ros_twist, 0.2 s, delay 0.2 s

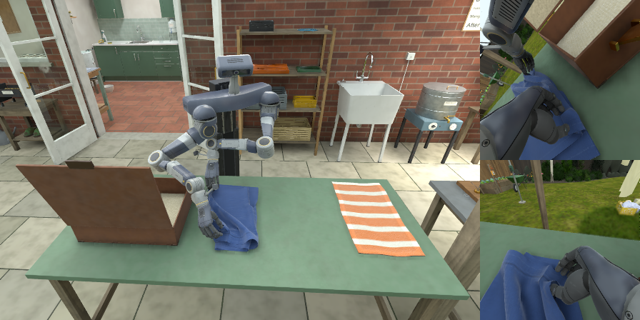R 500 -358 853, 31 48 -82, 77 -63 -8, 25, tips 15 27 124, 21 67 125, 4 67 125, -13 67 121, -28 70 109. L 170 -242 849, 5 8 -100, -77 63 1, 25, tips 15 -27 124, 21 -67 125, 4 -67 126, -13 -68 121, -28 -70 109. Base. Camera 1283 -701 1744, -74 43 -52, 51 86 -2

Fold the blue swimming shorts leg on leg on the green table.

right_twist: {linear: {x: 0.001, y: -0.007, z: 0.004}, angular: {x: 0.00, y: 0.00, z: 0.00}}
right_gripper: {position: 0.038}
right_thumb: {thumb_x: 0.005, thumb_y: -0.012, thumb_z: 0.000}
right_index: {index_x: 0.000, index_y: 0.012, index_z: 0.000}
right_middle: {middle_x: 0.000, middle_y: 0.012, middle_z: 0.000}
right_ring: {ring_x: 0.000, ring_y: 0.008, ring_z: 0.000}
right_little: {little_x: 0.000, little_y: 0.012, little_z: 0.000}
left_twist: {linear: {x: -0.001, y: 0.002, z: 0.008}, angular: {x: -0.08, y: 0.11, z: 0.00}}
left_gripper: {position: 0.037}
left_thumb: {thumb_x: 0.000, thumb_y: 0.011, thumb_z: 0.000}
left_index: {index_x: 0.000, index_y: -0.013, index_z: 0.000}
left_middle: {middle_x: 0.000, middle_y: -0.007, middle_z: 0.000}
left_ring: {ring_x: 0.000, ring_y: -0.012, ring_z: 0.000}
left_little: {little_x: -0.001, little_y: -0.011, little_z: 0.000}
cmd_vel: {linear: {x: 0.000, y: 0.000}, angular: {z: 0.00}}
